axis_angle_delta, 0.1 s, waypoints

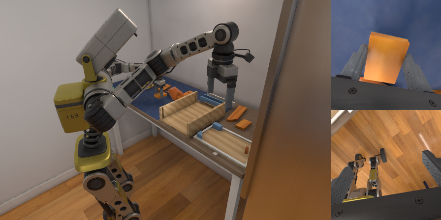R 454 -327 426, 0 0 -100, 0 -100 0, 110. L 441 464 84, 0 1 -100, -34 94 0, 55. Base. Camera 101 -886 748, 24 83 -50, 96 -29 -4

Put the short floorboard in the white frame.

right position: -0.1 0.0 0.0
left position: -5.2 -1.0 5.8; rotation: -0.01 0.05 1.00 7.5; gripper: 4.4
base: 0.0 0.0 0.0
